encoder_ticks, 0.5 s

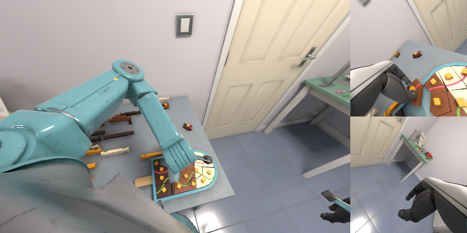R joints 106 71 -124 133 36 -78 109, 420 -341 94, 0 0 -100, 84 -55 0, 18, tips 16 24 125, 15 70 125, 7 44 74. L joints 94 27 -118 138 49 -107 155, 351 157 79, 1 0 -100, -78 -63 0, 4, tips 15 -32 124, 16 -57 126, 6 -44 69. Torso joints 296. Base. Head 32 46. Camera 141 42 552, 59 37 -72, 53 -85 0
3253,2851,634,3566,2453,1156,3288,18,16,24,125,15,70,125,7,44,74,3122,2351,708,3614,2610,833,3806,4,15,-32,124,16,-57,126,6,-44,69,296,0,0,2048,2412,2574

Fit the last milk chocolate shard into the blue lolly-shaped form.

3252,2851,634,3566,2453,1157,3288,18,16,24,125,15,70,125,7,44,74,3090,2321,717,3606,2630,799,3859,0,15,-36,123,17,-51,124,6,-44,69,296,0,0,2048,2411,2574
